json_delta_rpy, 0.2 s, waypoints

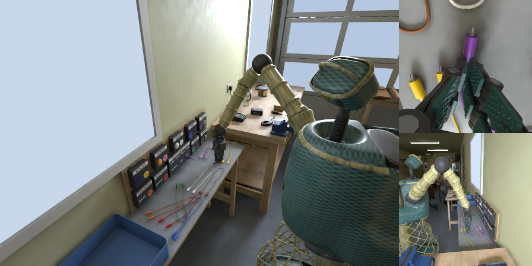R 591 -427 23, 2 4 -100, 82 -57 -1, 10. Base. Camera 324 844 942, 27 -84 -48, -96 -29 -2

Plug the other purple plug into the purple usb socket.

{"arm": {"position": {"x": 0.7, "y": -0.2, "z": -6.2}, "rotation": {"roll": 0.1, "pitch": -0.2, "yaw": -0.2}, "grip": 0.00}}
